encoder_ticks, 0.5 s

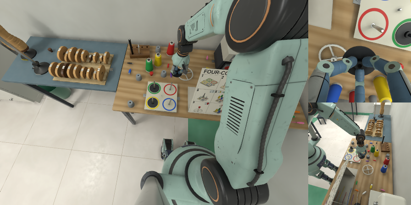R joints -14 32 99 -3 41 -58, 484 124 139, 0 0 -100, 28 96 0, 13, tips 0 -14 146, 11 7 146, -14 8 146. Torso joints 267. Base. Camera 29 217 740, 36 4 -93, 11 -99 0
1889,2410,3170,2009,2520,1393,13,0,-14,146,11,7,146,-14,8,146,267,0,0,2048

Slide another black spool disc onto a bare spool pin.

1835,2330,3308,2000,2466,1389,0,0,-2,141,-5,1,137,3,-2,137,267,0,0,2048
